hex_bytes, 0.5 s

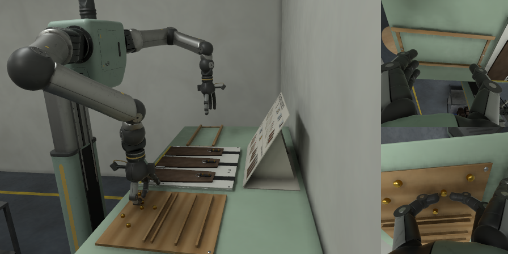R -192 493 885, 1 100 2, 23 -2 97, 18, tips 0 -19 129, 23 102 130, 0 17 131, -23 102 129. L 74 360 1575, 0 100 -1, -22 -1 -98, 105, tips 0 62 145, 23 -60 147, 0 -61 146, -23 -61 146. Base. Camera 505, -2 28 96, 100 6 0

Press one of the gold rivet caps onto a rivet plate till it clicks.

7FB809836800800800E6D8008387FF8008008008007CB80180080080080080080080080080029B800800800800800800800800800800800800800800800
